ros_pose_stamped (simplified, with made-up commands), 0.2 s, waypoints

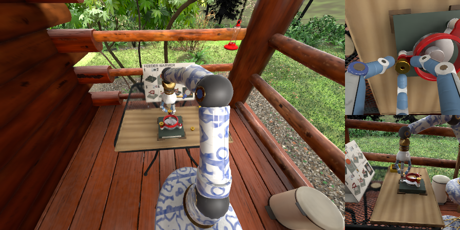R 557 55 845, 1 -1 -100, -77 64 -1, 32, tips 0 -24 147, 20 12 147, -21 12 146. Camera 19 137 1378, 67 -12 -73, -18 -98 0
pose: {position: {x: 0.5566, y: 0.0555, z: 0.8446}, orientation: {x: -0.425, y: 0.905, z: -0.007, w: 0.002}}
gripper: {position: 0.0316}
thumb: {thumb_x: 0.0000, thumb_y: -0.0237, thumb_z: 0.1467}
index: {index_x: 0.0204, index_y: 0.0119, index_z: 0.1467}
middle: {middle_x: -0.0211, middle_y: 0.0115, middle_z: 0.1465}

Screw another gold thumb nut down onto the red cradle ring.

pose: {position: {x: 0.5565, y: 0.0559, z: 0.8439}, orientation: {x: -0.645, y: 0.764, z: -0.007, w: 0.003}}
gripper: {position: 0.0222}
thumb: {thumb_x: 0.0000, thumb_y: -0.0186, thumb_z: 0.1467}
index: {index_x: 0.0154, index_y: 0.0089, index_z: 0.1467}
middle: {middle_x: -0.0171, middle_y: 0.0095, middle_z: 0.1465}
